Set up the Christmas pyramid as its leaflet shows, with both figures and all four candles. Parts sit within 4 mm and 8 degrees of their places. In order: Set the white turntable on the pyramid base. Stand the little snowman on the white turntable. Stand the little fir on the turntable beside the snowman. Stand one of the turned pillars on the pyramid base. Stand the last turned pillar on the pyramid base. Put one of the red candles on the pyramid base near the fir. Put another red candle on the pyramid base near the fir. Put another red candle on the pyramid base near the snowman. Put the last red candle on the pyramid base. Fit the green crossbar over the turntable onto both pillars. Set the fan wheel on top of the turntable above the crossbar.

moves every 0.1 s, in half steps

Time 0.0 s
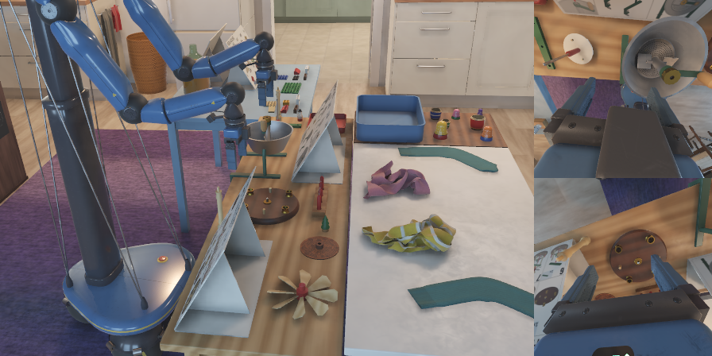C528 R470704655500600500527500596094e391657659 L494693765500600500473500404094e417658765

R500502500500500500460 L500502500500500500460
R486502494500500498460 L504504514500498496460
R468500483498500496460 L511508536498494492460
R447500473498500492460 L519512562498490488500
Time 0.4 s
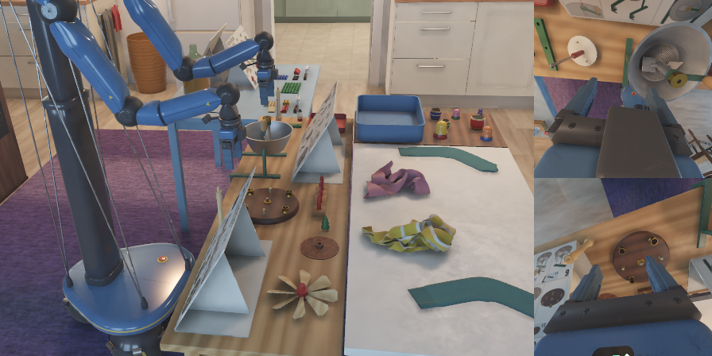C528 R466704653502600499527500596070e387659658 L496694770504600499476500403082e417658766

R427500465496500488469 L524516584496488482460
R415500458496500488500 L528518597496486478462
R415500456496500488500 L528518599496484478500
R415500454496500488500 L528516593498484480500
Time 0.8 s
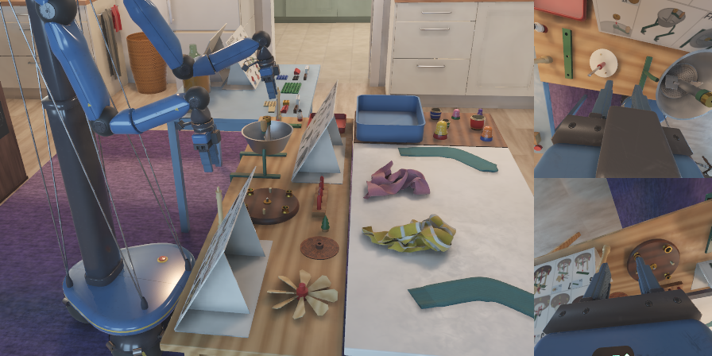C528 R448703643512599497527500596046e367666658 L502697791519598498487500401036e415659773

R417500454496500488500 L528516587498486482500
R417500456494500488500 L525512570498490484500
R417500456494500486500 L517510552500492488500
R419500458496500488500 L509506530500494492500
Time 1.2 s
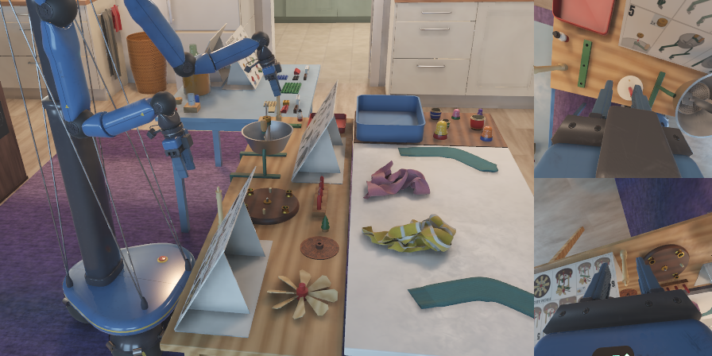C528 R429702634523597494527500596046e346668661 L506699804529596498494500400036e415658778

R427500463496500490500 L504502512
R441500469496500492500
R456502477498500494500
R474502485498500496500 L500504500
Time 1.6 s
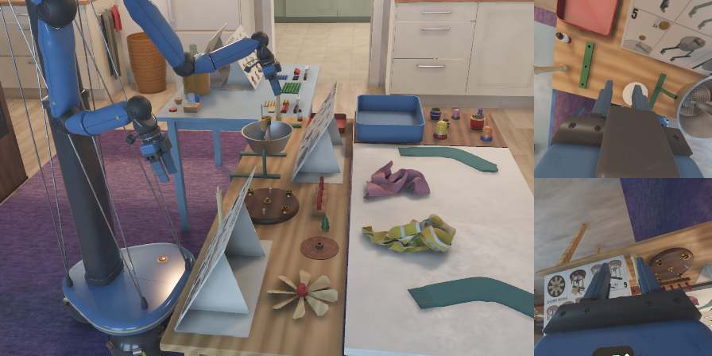C528 R418702627528596493526500596046e333667667 L506699805530596499495500400036e415658779

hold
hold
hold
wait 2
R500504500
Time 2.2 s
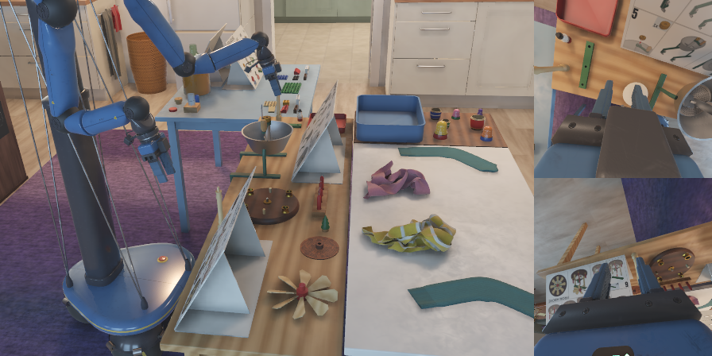C528 R417702627529595492526500596046e332667668 L506699805530596499495500400036e415658779

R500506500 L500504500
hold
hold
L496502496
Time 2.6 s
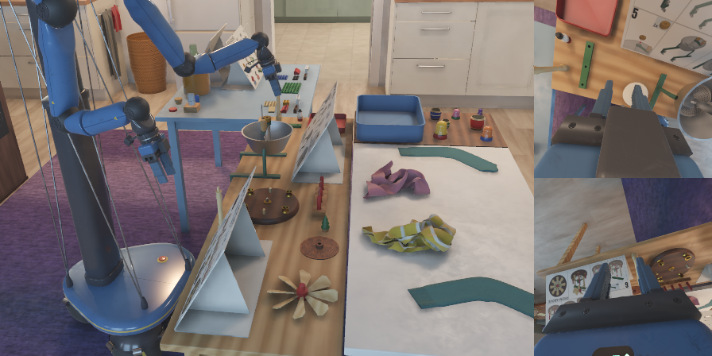C528 R417702627529595492526500596046e332667668 L506700805530596499495500400036e415658779

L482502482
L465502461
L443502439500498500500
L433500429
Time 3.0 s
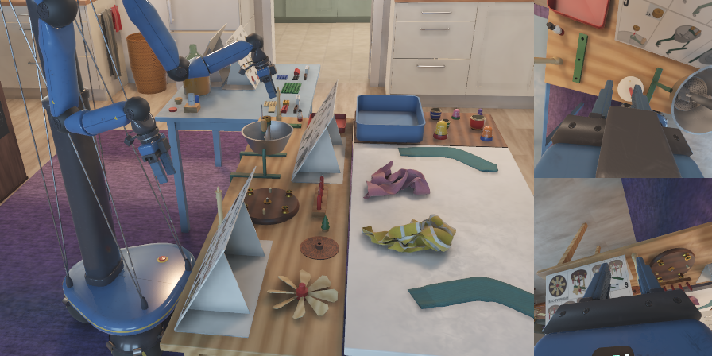C528 R417702627529595492526500596046e332667668 L499700797530596499496500400036e407662774

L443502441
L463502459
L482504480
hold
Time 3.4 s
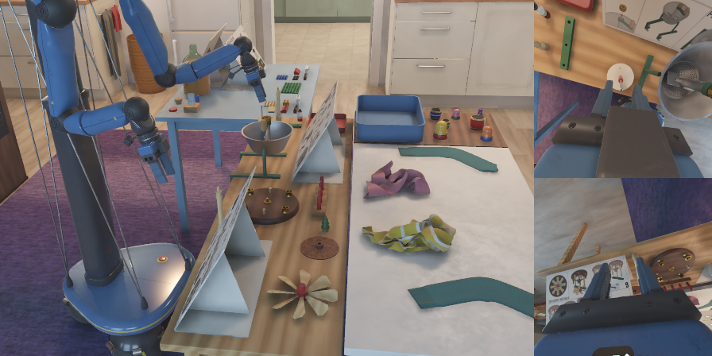C528 R417702627529595492526500596046e332667668 L490699787530595499496501400036e398665770

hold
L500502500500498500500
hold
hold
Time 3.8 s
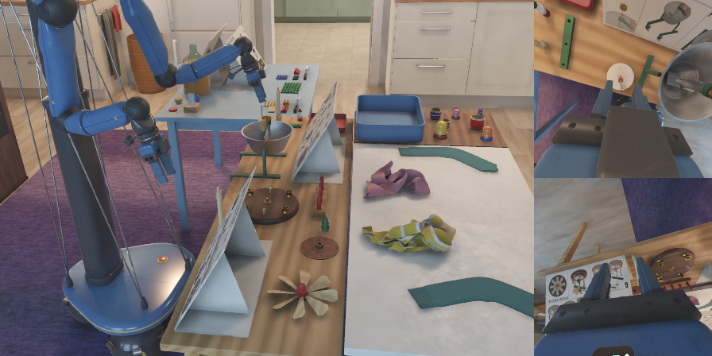C528 R417702627529595492526500596046e332667668 L490700788530596499497500400036e398666770

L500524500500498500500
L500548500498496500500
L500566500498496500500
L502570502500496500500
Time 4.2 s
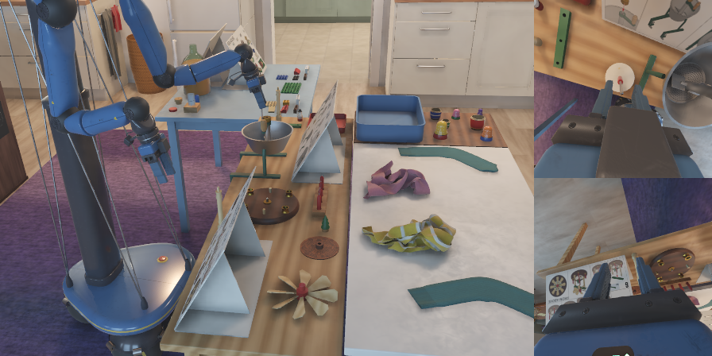C528 R417702627529595492526500596046e332667668 L490708788530596499499500400036e396666769

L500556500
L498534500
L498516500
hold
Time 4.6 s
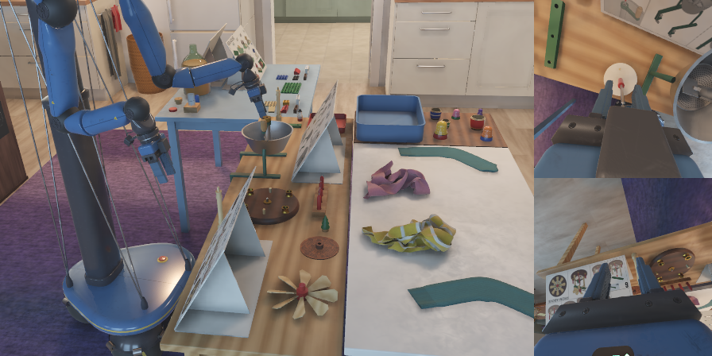C528 R417702627529595492526500596046e332667668 L490716788529596500500500400036e395666769

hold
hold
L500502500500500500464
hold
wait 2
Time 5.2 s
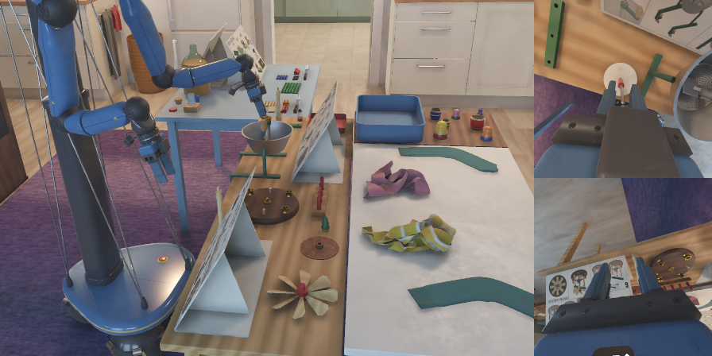C528 R417702627529595492526500596046e332667668 L490716788529596500500500400020e395666769

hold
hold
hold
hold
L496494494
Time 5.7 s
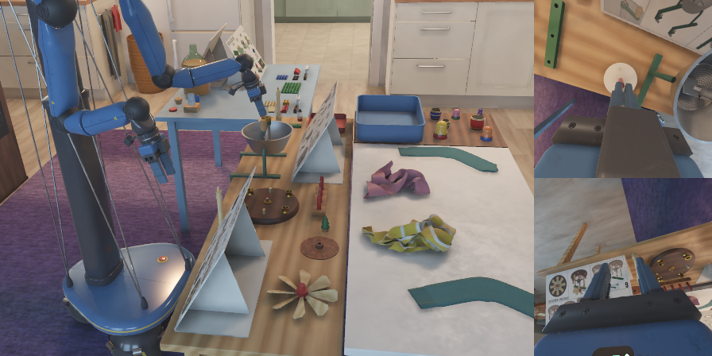C528 R417702627529595492526500596046e332667668 L490716788529596500500500400005e395666769

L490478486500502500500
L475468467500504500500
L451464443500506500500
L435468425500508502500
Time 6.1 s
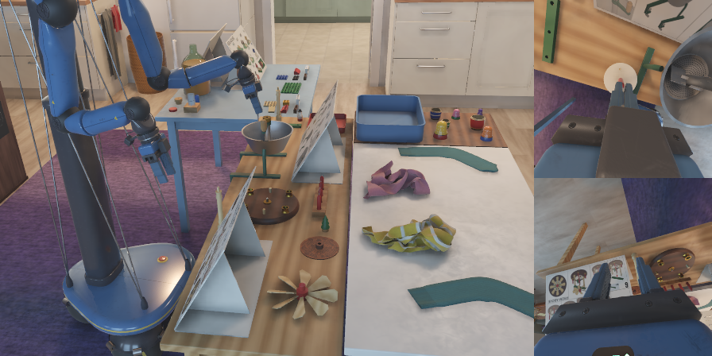C528 R417702627529595492526500596046e332667668 L484710780529596499497500400005e389667767

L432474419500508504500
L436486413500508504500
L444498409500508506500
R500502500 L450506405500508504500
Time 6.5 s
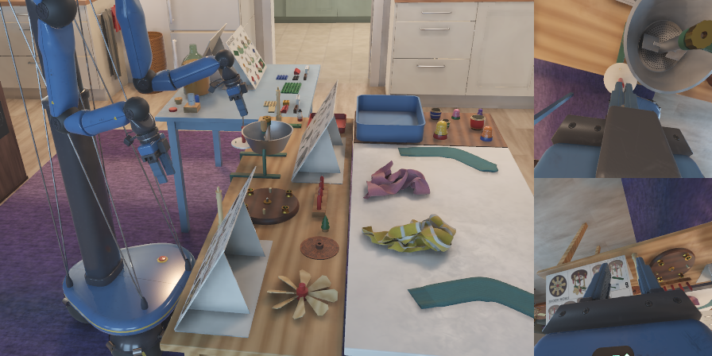C528 R417702627529595492526500596046e332667668 L470706761526596498492501400005e377668764

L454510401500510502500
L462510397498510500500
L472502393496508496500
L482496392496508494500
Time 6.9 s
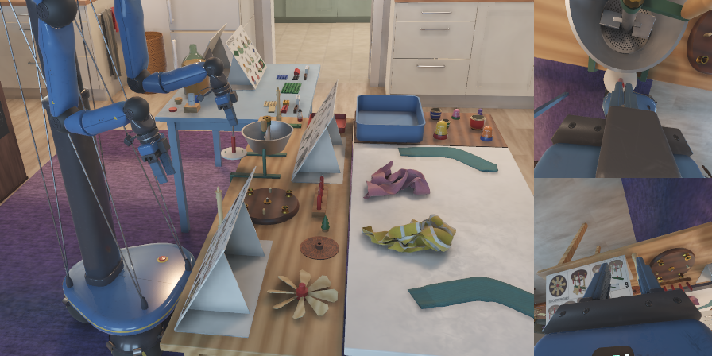C528 R417702627529595492526500596046e332667668 L462707739527596497485501401005e372668766

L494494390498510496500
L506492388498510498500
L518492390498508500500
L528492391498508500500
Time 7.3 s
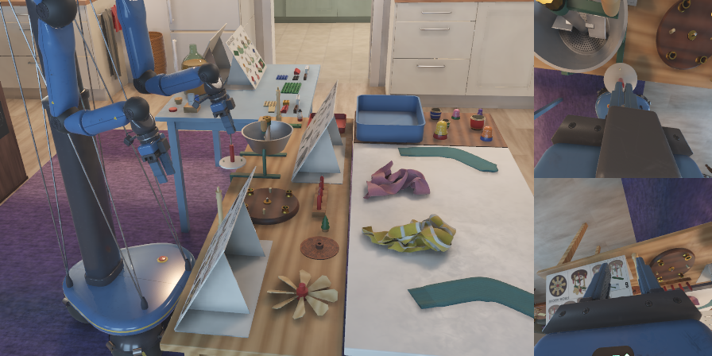C528 R417702627529595492526500596046e332667668 L463705715529596494479500402005e380668761

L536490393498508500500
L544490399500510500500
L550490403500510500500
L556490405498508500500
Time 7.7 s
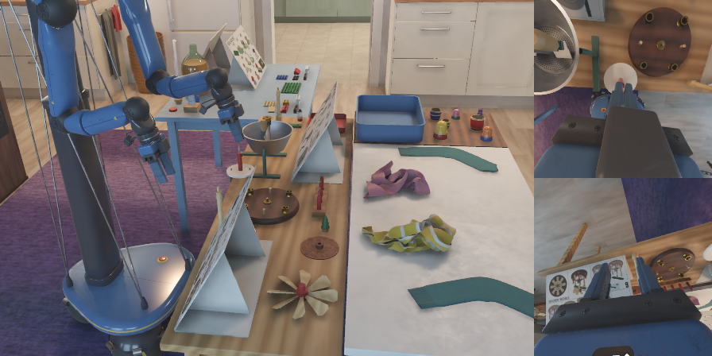C528 R417702627529595492526500596046e332667668 L472703693528596493472501404005e395665748

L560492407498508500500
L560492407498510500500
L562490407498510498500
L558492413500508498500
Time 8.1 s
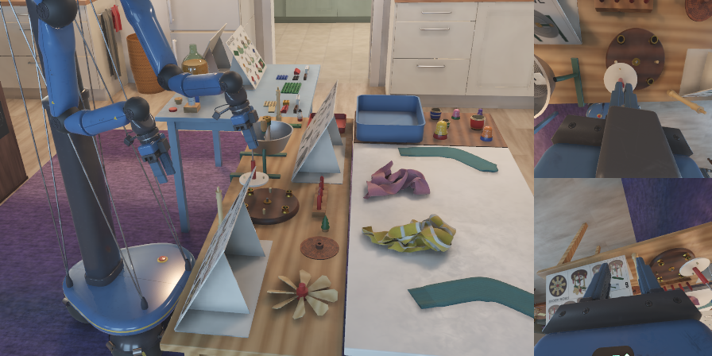C528 R417702627529595492526500596046e332667668 L485701673528596490466500406005e410655732

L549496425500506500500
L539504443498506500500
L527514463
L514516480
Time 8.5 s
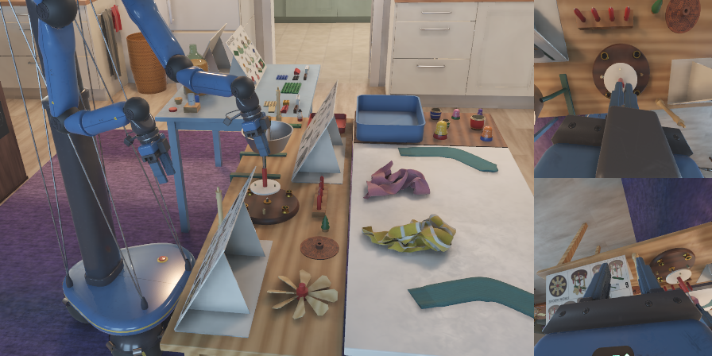C528 R417702627529595492526500596046e332667668 L494701660527596489463500407005e420644722

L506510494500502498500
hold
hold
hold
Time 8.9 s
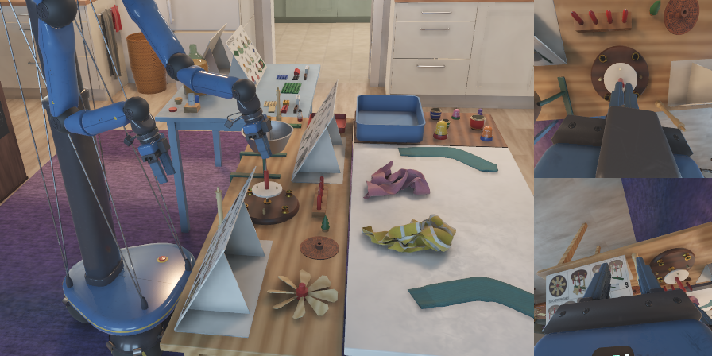C528 R417702627529595492526500596046e332667668 L494702659528595489462500408005e420643721

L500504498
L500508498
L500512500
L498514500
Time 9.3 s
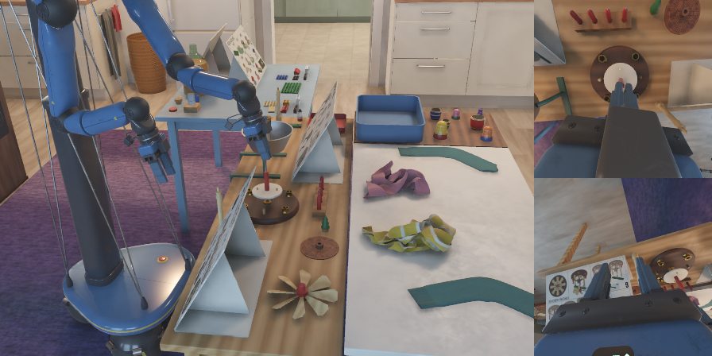C528 R417702627529595492526500596046e332667668 L494704659528595489462500408005e421643721

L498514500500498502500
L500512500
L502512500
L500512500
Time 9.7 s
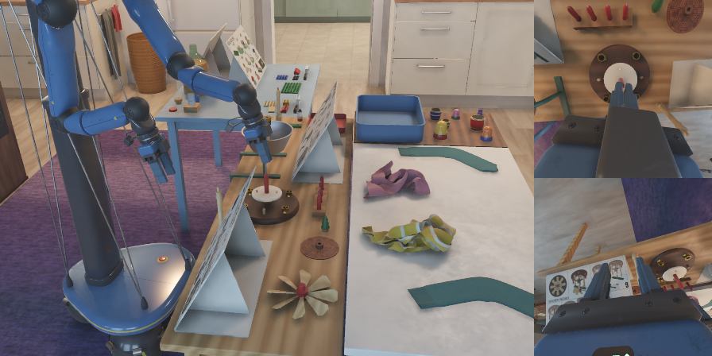C528 R417702627529595492526500596046e332667668 L494707659527596489463500407005e421643721

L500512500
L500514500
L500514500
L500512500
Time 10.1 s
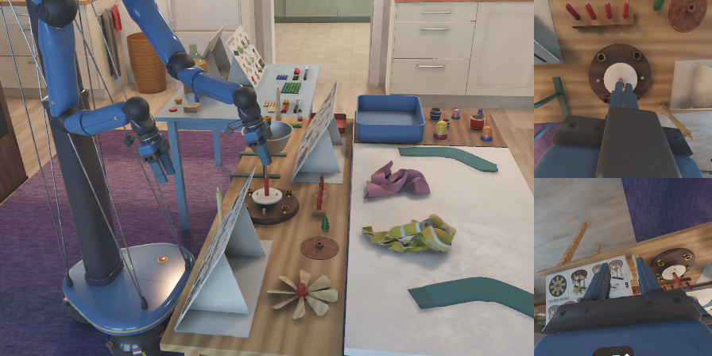C528 R417702627529595492526500596046e332667668 L494709659527596489463500407005e421642720

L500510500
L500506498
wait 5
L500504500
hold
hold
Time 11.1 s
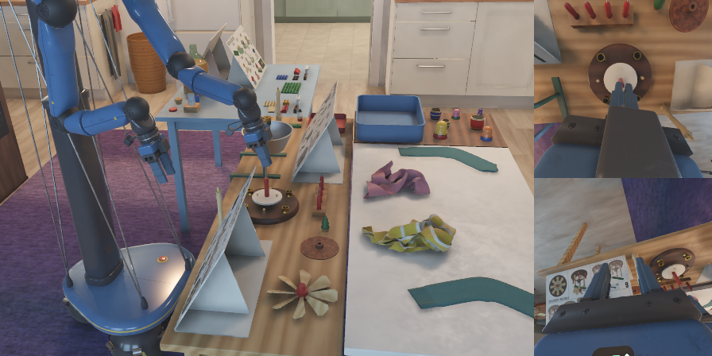C528 R417702627529595492526500596046e332667668 L494710659527596489463500407005e422642720

L500504498500500500539
hold
hold
hold
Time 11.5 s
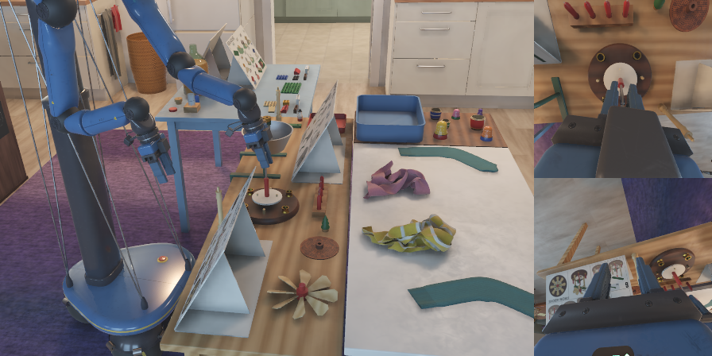C528 R417702627529595492526500596046e332667668 L494710659527596489463500407027e422642720

hold
hold
hold
hold
L500494500
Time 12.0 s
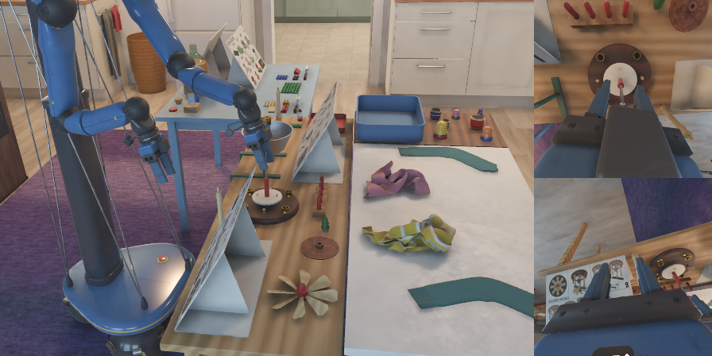C528 R417702627529595492526500596046e332667668 L494710659527596489463500407044e422642720

L500470500
L500440502
L498416508
L493412526500498498500
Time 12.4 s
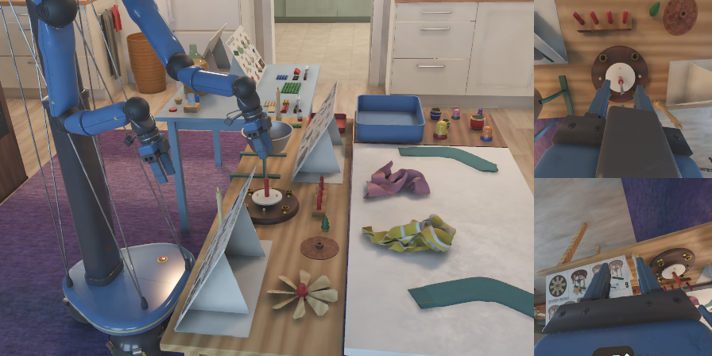C528 R417702627529595492526500596046e332667668 L494698660527596489463500407044e420644721

L487434562502496498500
L480464592502496498500
L476490606502496498500
L474504610502494498500
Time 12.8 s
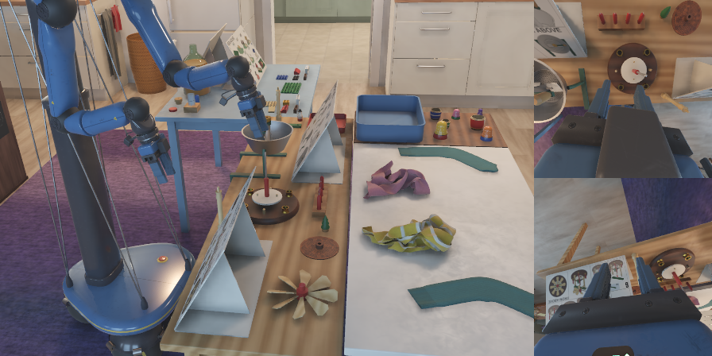C528 R417702627529595492526500596046e332667668 L490688677530595490465501406044e413654732

L474512612502494498500
L474514612504494500500
L474512610504496500500
L474512610502496500500
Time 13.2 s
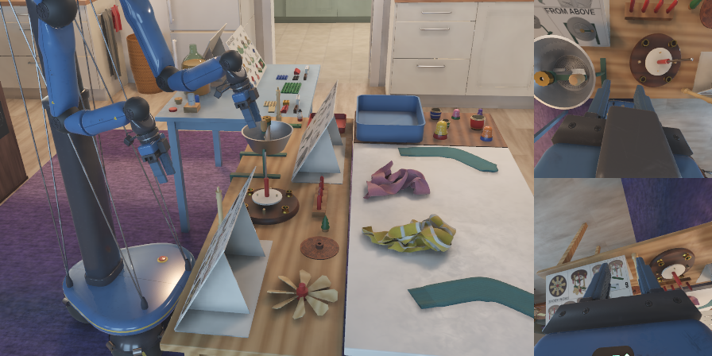C528 R417702627529595492526500596046e332667668 L484689700531595492469503405044e403662746

L474514610502494500500
L474514610502494500500
L474512610502494500500
L474512610502496502500
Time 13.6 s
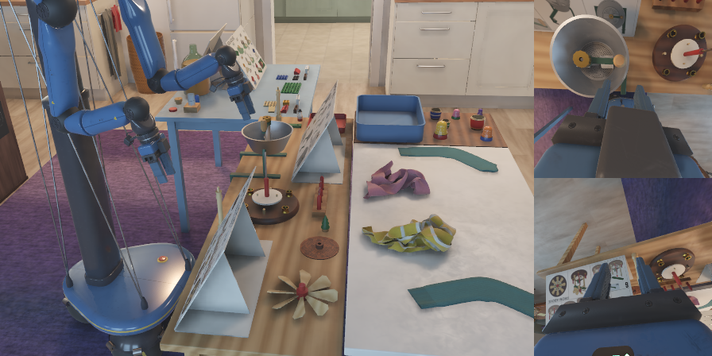C528 R417702627529595492526500596046e332667668 L478691724531595494472503404044e392667757

L474512610502496502500
L474512608502494502500
L472512607502494504500
L472512607502494506500
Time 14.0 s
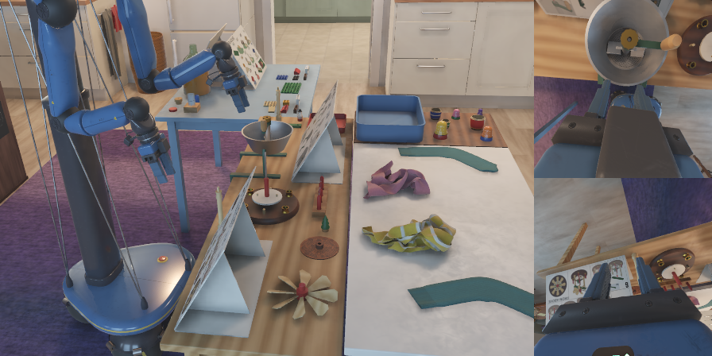C528 R417702627529595492526500596046e332667668 L472693748529595495476503403044e382668763

L472512609502494506500
L472512609502496506500
L472514607502496506500
L474512610502494506500
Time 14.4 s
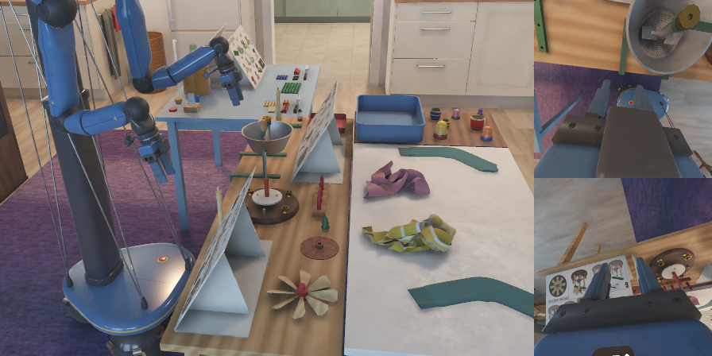C528 R417702627529595492526500596046e332667668 L466695771525597496479502402044e377668765

L472512609502494508500
L472512609504494510500
L472512607504496510500
L474512608502496510500
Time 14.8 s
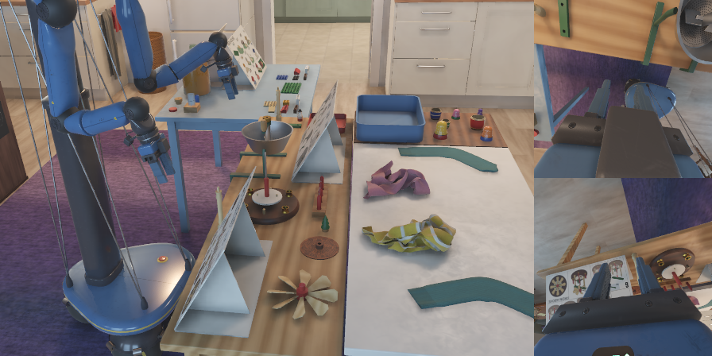C528 R417702627529595492526500596046e332667668 L459697795519598498482502402044e379668766

L472512609502494512500
L472510611502494512500
L472512609502494512500
L472512609504496514500
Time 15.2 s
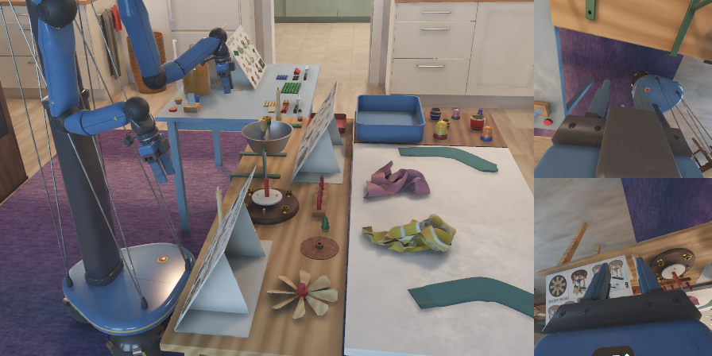C528 R417702627529595492526500596046e332667668 L453699818511599498486500401044e386667773

L470510609504496514500
L470510609502494514500
L470510609502494514500
L472510611502496516500
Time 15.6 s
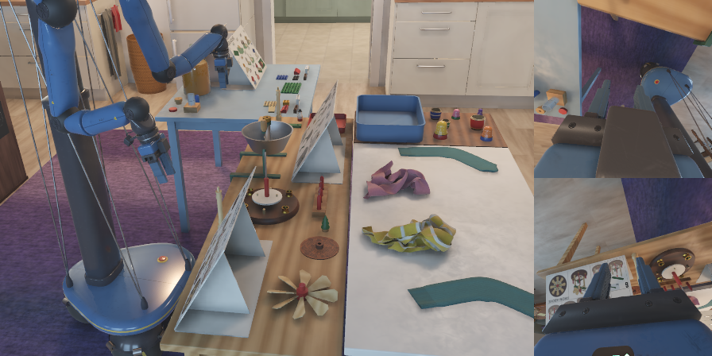C528 R417702627529595492526500596046e332667668 L446701842501600499490499401044e394664785

L470510611504496516500
L472510607504496514500
L474508598502496514500
L478506584502496512500
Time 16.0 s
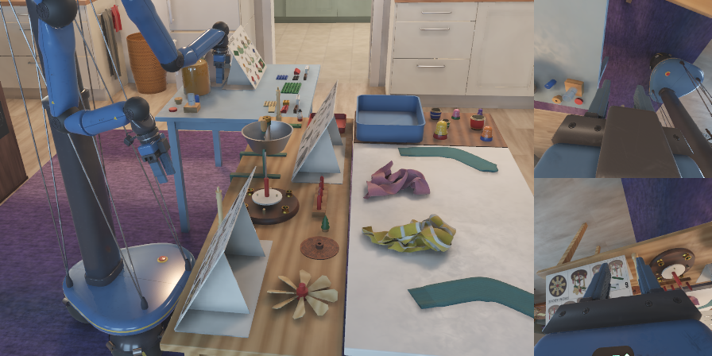C528 R417702627529595492526500596046e332667668 L439703864490600500493499400044e400658800

L483506564504496510500
L489504542
L496502520502500502500
hold
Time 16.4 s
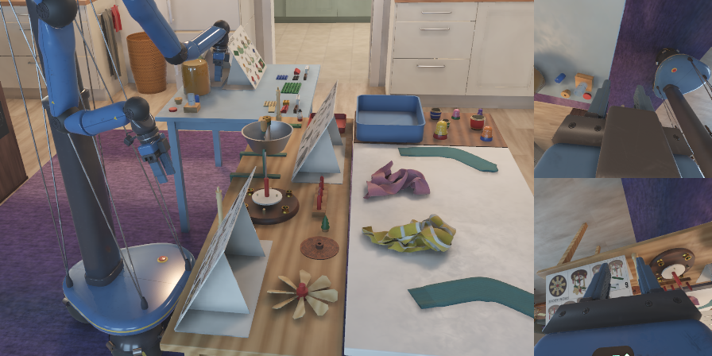C528 R417702627529595492526500596046e332667668 L437703874486599500494500400044e402653807

hold
hold
hold
hold
L500502502
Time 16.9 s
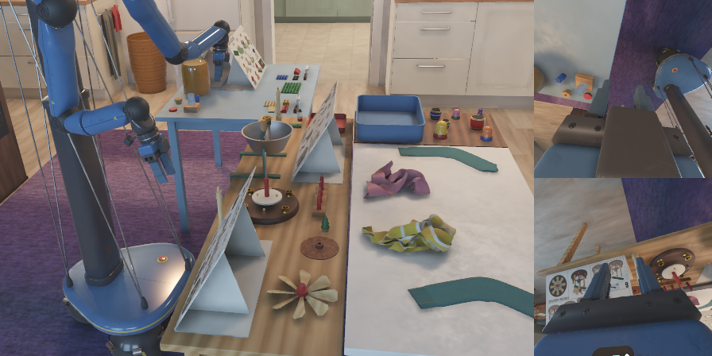C528 R417702627529595492526500596046e332667668 L437703874486599501494500400044e402654807

hold
hold
hold
B500502498
B501508490
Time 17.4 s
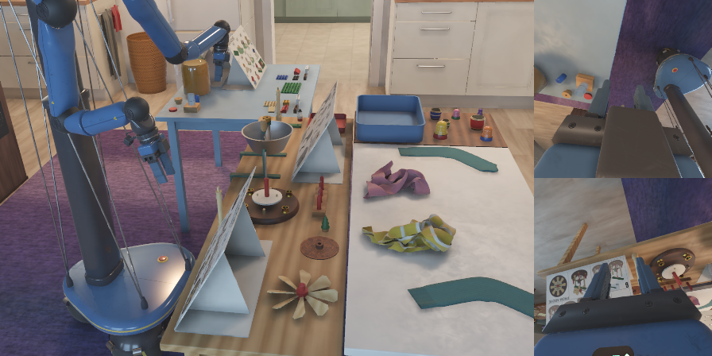C528 R417702627529595492527500596046e332667669 L437703874486599501494500400044e402653807

B503517477
B505527465
B507537454
B508544444
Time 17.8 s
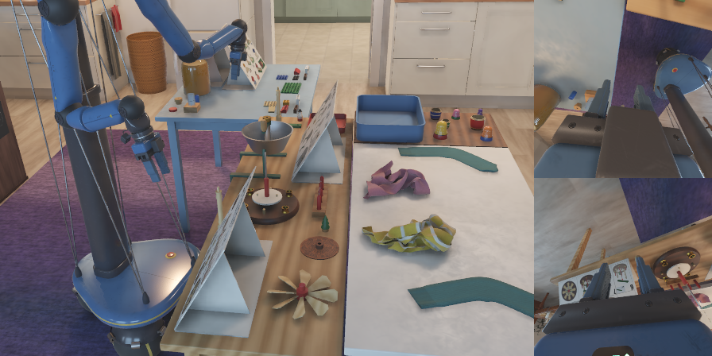C528 R411702630528595489538500592046e332667680 L461703873486599503482500402044e416653810

B509548438
B510550435
B511550434
B510548436
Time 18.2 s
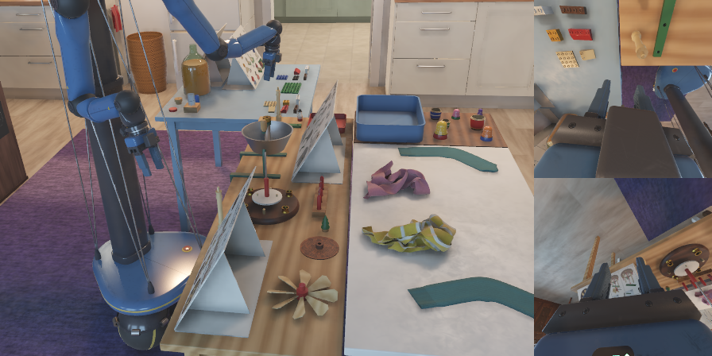C528 R404702638525595483556500583046e336667702 L501703867487599505463500407044e443653813

B509545441
B508539449
B506531459
B503522471
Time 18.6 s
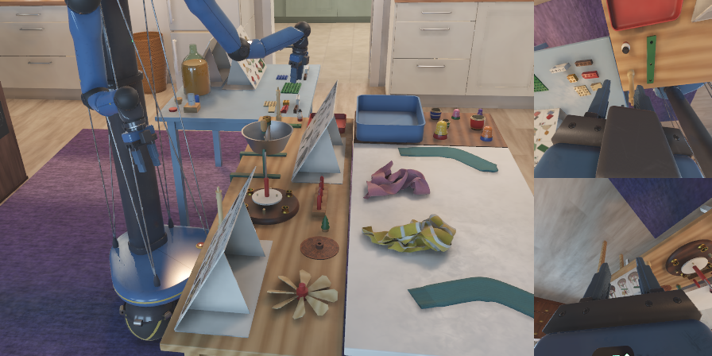C528 R400702645522595480567500574046e342667718 L529704857487599507450500413044e466653812

B501512485
hold
hold
hold
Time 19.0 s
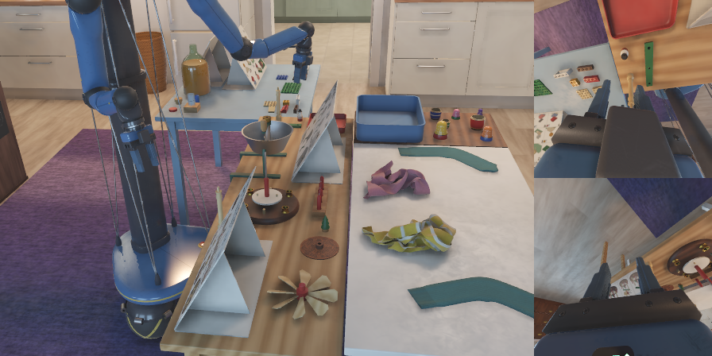C528 R398702645522595480568500573046e343667721 L531703855488599508448500414044e469653811

hold
hold
hold
hold
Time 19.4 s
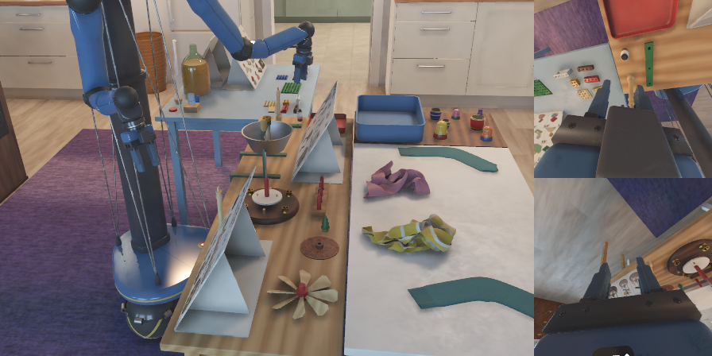C528 R399702645522595480568500573046e343667721 L531703855488599507449500414044e469653811

hold
hold
R499506498 L499506498
R500520500e502518499 L500520500e500516500
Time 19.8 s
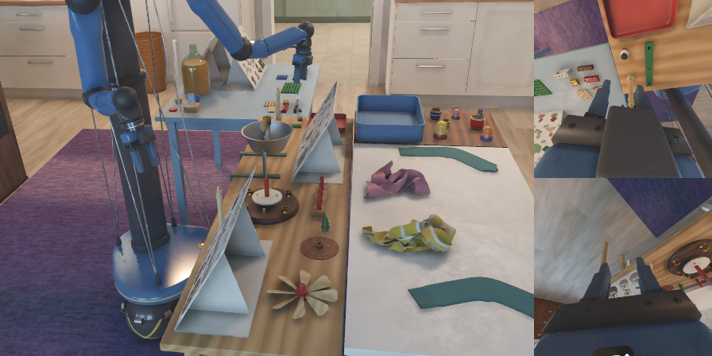C528 R399703645522595480568500573046e343667721 L531704855488599508449500414044e469653811

R501536502e502536499 L501536502e500534500
R501548502e500544500 L501548502e500544500
R500554500e500542500 L500554500e500542500
R500550500e500540500 L500550500e500540500
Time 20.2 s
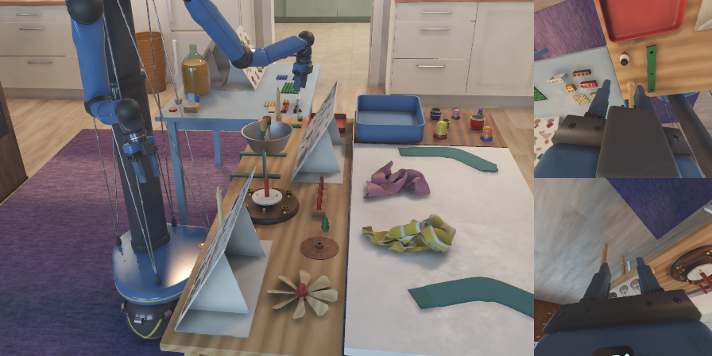C528 R399713645522596480568500573046e342675721 L531715855487599507449500414044e469662811

R500544500e502540499 L500544500e500540500
R500540500e501542497 L500540500e500540500
R500530500e503542496 L500530500e500540500
R500514500e503526496 L500514500e503524501
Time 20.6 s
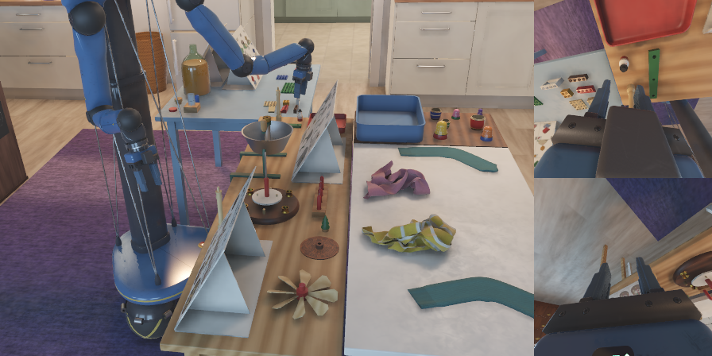C528 R399720645522595480568500573046e343684721 L531722855488599508449500414044e469671811

L500504500
hold
hold
hold
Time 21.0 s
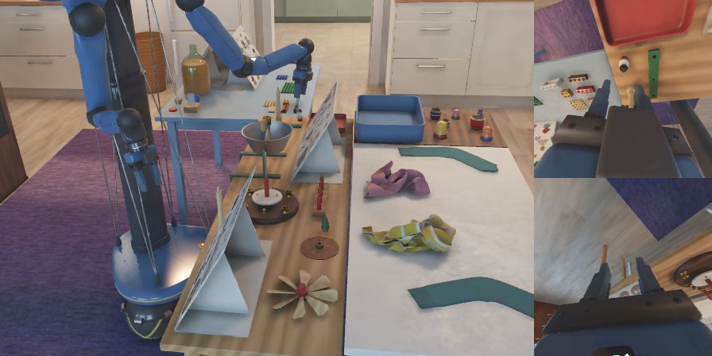C528 R399720645522595480568500573046e343685721 L531721855488599508449500414044e469672811

L500532500
L502562499
L502582499
L503588501
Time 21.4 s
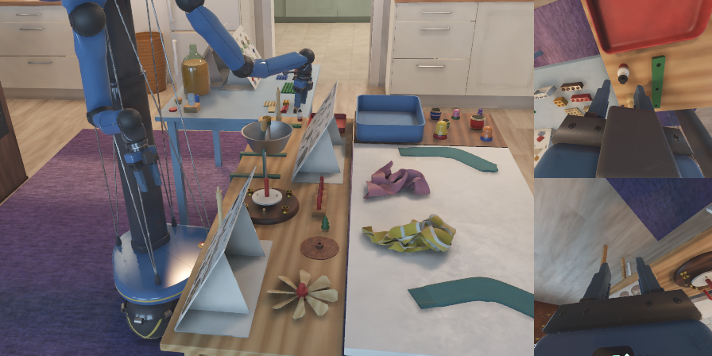C528 R399720645522595480568500573046e343685721 L531735855487599507449500414044e469672811

L503582501
L502570499
L502554499
L500538500
